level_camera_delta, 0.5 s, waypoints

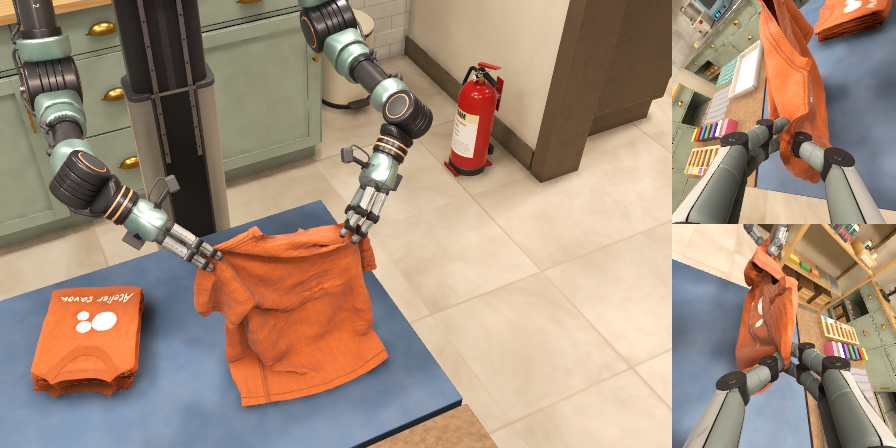R -202 894 869, 79 61 -12, 34 -58 -74, 0, tips 0 -3 145, 12 6 148, -12 3 147. L 32 934 976, -44 60 -67, -34 58 74, 0, tips 0 6 146, 12 -2 146, -12 -6 147. Base. Camera 1162, 0 68 73, 100 -1 0

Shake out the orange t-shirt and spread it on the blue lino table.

R481545542500500500500t500530481i500474486m500476486 L482544541t500470481i500522487m500524486 B500500500
